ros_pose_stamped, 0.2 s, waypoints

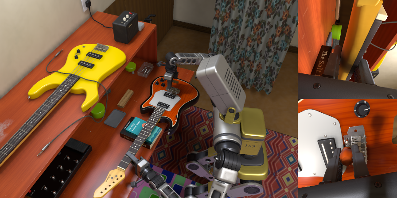R 357 -379 102, 2 5 -100, -24 -97 -6, 17. L 518 145 85, 78 -63 -1, -3 -5 100, 22. Base. Camera 263 916 1368, 12 -67 -73, -99 -15 -3
right_pose: {position: {x: 0.3572, y: -0.3786, z: 0.1021}, orientation: {x: -0.992, y: 0.120, z: -0.005, w: 0.028}}
right_gripper: {position: 0.0174}
left_pose: {position: {x: 0.5181, y: 0.1448, z: 0.0853}, orientation: {x: 0.651, y: 0.289, z: 0.322, w: 0.624}}
left_gripper: {position: 0.0221}
base: {forward: 0.0000, left: 0.0000, turn_left: 0.000}

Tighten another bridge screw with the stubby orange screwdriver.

right_pose: {position: {x: 0.3566, y: -0.3793, z: 0.0991}, orientation: {x: -0.816, y: 0.577, z: 0.010, w: 0.026}}
right_gripper: {position: 0.0099}
left_pose: {position: {x: 0.5175, y: 0.1452, z: 0.0813}, orientation: {x: 0.652, y: 0.291, z: 0.317, w: 0.624}}
left_gripper: {position: 0.0000}
base: {forward: 0.0001, left: 0.0000, turn_left: -0.001}
